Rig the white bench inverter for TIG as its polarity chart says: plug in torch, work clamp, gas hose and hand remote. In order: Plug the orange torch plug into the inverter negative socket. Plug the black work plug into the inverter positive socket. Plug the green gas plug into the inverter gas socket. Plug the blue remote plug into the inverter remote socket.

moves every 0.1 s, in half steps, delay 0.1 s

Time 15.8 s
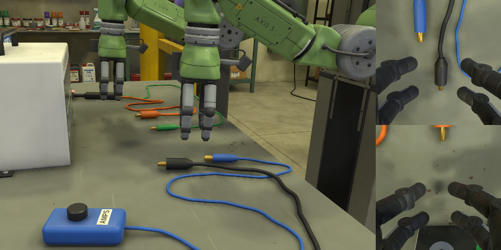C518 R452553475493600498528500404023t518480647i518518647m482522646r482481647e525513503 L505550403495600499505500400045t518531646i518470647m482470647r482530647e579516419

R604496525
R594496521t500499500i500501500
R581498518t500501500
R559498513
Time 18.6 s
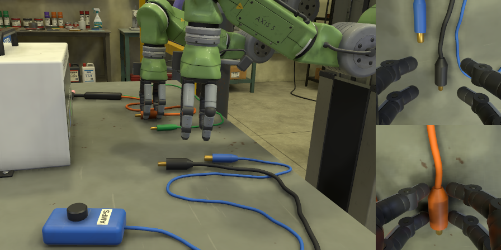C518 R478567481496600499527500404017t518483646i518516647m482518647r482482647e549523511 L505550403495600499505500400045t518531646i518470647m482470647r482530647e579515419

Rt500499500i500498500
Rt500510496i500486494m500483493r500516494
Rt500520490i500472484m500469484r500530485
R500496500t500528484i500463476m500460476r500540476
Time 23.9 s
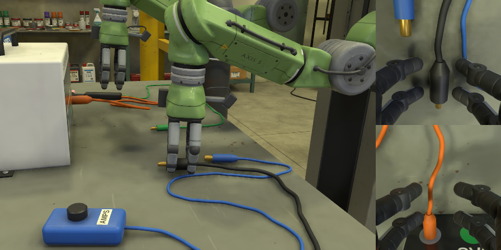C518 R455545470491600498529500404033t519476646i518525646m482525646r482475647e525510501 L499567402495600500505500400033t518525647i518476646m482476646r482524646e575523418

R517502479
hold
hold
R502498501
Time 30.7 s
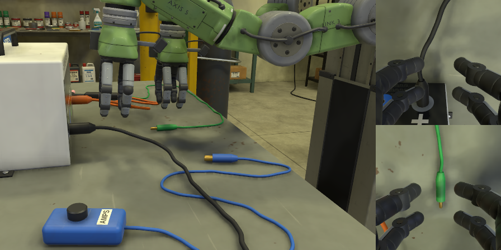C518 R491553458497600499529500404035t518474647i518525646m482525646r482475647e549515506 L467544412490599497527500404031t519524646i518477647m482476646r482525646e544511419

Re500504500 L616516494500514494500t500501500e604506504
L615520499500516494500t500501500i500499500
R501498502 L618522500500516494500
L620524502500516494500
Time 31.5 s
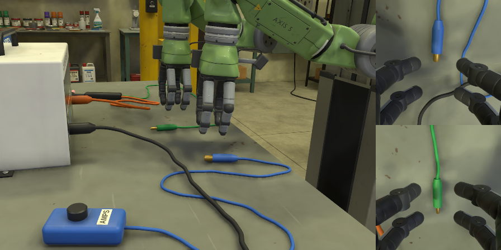C518 R493553458497600499529500404035t518474647i518525646m482525646r482475647e550516506 L516551410494600499506499400037t519526646i518473646m482474647r482526647e588516421

L552512501501504496500
L528506503
hold
L502500501
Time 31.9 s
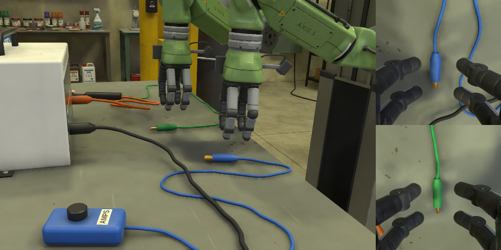C518 R493553458497600499529500404035t518474647i518525646m482525646r482475647e550516506 L525553410496600499503499400037t519526646i518473646m482474647r482526647e599516423

L502500501500500500500
L502500501
hold
R502502499t500503500i500498500m500498500r500503500
R494522500t500504499i500496499m500496499r500505499
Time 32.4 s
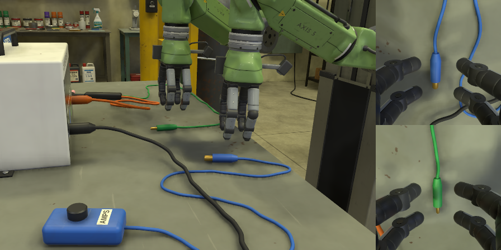C518 R493553458497600499529500404035t518474647i518525646m482525646r482475647e550516506 L525553410496600499503499400037t519526646i518473646m482474647r482526647e599516423

R487542499500502500500t500513496i500483495m500483495r500518494
R487556499t500501500i500499500m500499500r500502500
R489556499500502500500t500508498i500489497m500489497r500512496
R496546501t500495502i500506503m500506503r500493503
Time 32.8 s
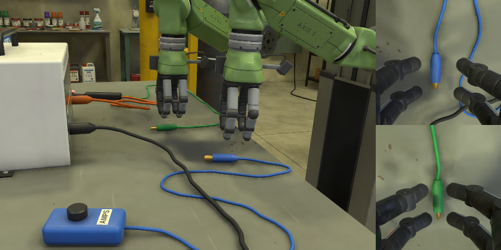C518 R491561457498600500528500404016t518483645i518515644m482515644r482486644e549520506 L525553410496600499503499400037t519526646i518473646m482474647r482526647e599516423

R501532502i500505502r500494502
R502514501
hold
hold
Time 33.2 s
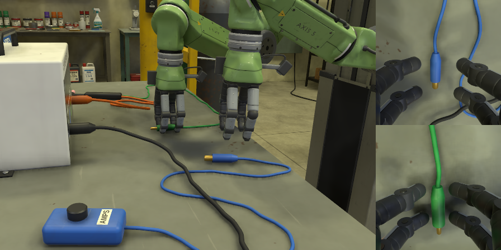C518 R490568457498600500528500404025t518479646i518520646m482520647r482480647e549524506 L525553410496600499503499400037t519526646i518473646m482474647r482526647e599516423

hold
Rt500502500i500498500m500497500r500503500
Rt500505500i500496500m500495500r500505500
Rm500495500r500505500
Rt500505500i500496500m500495500r500505500
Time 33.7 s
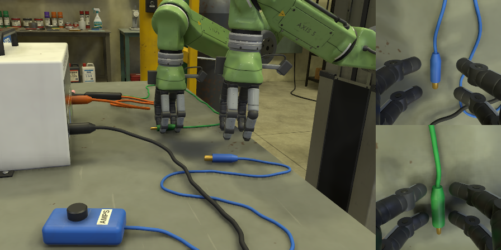C518 R491568457498600500528500404021t518482646i518519646m482518647r482482647e549524506 L525553410496600499503499400037t519526646i518473646m482474647r482526647e599516423

Rt500505500i500496500m500495500r500505500
Ri500496500m500495500r500505500
Rt500505500i500496500m500497500r500501500
Rt500505500i500496500m500499499
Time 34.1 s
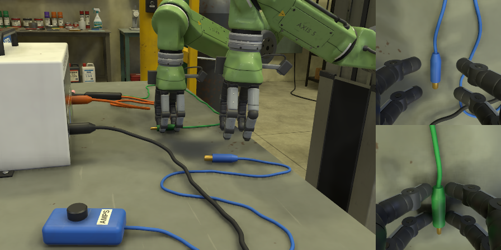C518 R491568457498600500528500404012t518487647i518514646m482515647r482485647e549524506 L525553410496600499503499400037t519526646i518473646m482474647r482526647e599516423

Rt501500500i500499500
Rt500509496i500486494m500483493r500518493
Rt500519490i500472485m500469484r500532484
Rt500527484i500463476m500460475r500540474
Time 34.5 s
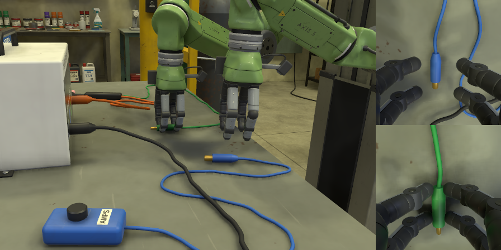C518 R491568457498600500528500404008t518488646i518512646m482513646r482487647e549524506 L525553410496600499503499400037t519526646i518473646m482474647r482526647e599516423

R498496501r500539475
R490478501t500525485i500465478m500462476
R478454502
R455434501
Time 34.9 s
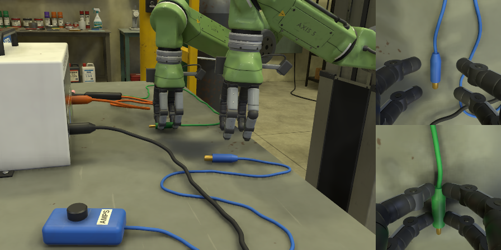C518 R489565457498600499528500404005t519490646i518511645m482512646r482487646e548523505 L525553410496600499503499400037t519526646i518473646m482474647r482526647e599516423

R434426501499500502500
R411442498
R398468498499500504500
R392490497
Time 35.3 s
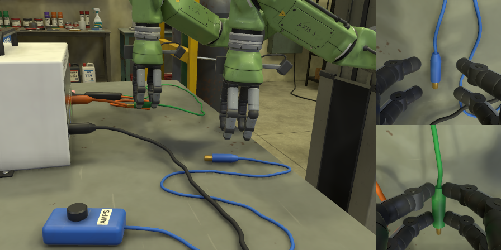C518 R474553457497600499528500404005t519490645i518511645m482512646r482487646e538515500 L525553410496600499503499400037t519526646i518473646m482474647r482526647e599516423

R395502494499500504500
R408508489
R426510486497500505500
R449510488
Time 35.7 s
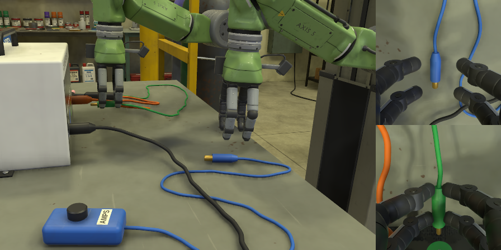C518 R455554456496600499528500404005t519490645i518511645m482512646r482487646e522511494 L525553410496600499503499400037t519526646i518473646m482474647r482526647e599516423

R467508492499500504500
R484504496
hold
hold
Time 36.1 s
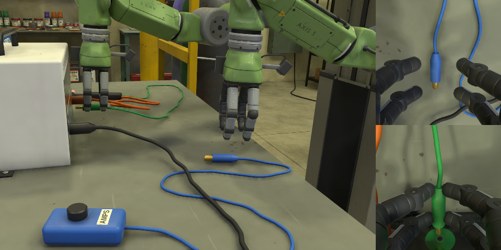C518 R447555454494600498528500404005t519490645i518511645m482512646r482487646e516510491 L525553410496600499503499400037t519526646i518473646m482474647r482526647e599516423

hold
R500498500
R496498499
R494500500499498502500
